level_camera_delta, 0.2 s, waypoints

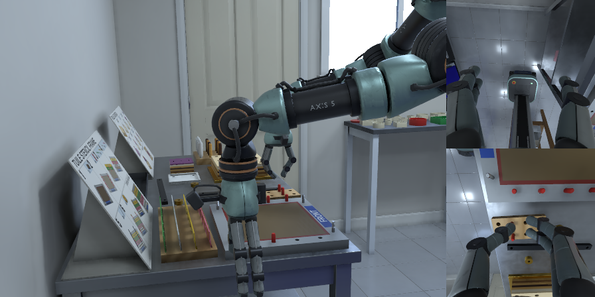R 163 348 1316, -2 100 -2, -98 -2 -18, 17, tips 0 -17 145, 12 17 147, -12 16 146. L 18 321 644, 0 100 0, -15 0 99, 126, tips 0 75 145, 12 -74 147, -12 -74 147. Base. Camera 450, -1 20 98, 100 3 0

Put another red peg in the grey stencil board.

R508500555502499499501t500499500i500500500m500499500 L500500500500500500500 B500500500
